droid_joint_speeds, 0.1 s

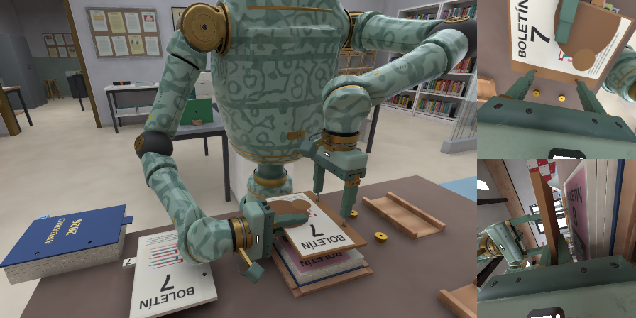R joints 8 31 -23 81 -79 84 -42, 374 -134 74, 9 100 -3, 0 -3 -100, 7. L joints 89 0 -109 92 107 -85 -156, 372 -57 112, 1 0 -100, -100 8 0, 85. Torso joints 381. Base. Camera 713 -401 403, -86 33 -40, 37 93 -3

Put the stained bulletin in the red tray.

[-0.01, 0.00, 0.03, 0.03, 0.05, 0.04, -0.01, 0.95, 0.00, 0.00, 0.00, 0.00, 0.00, 0.00, 0.00, 0.23, 0.000, 0.000, 0.000, 0.00]
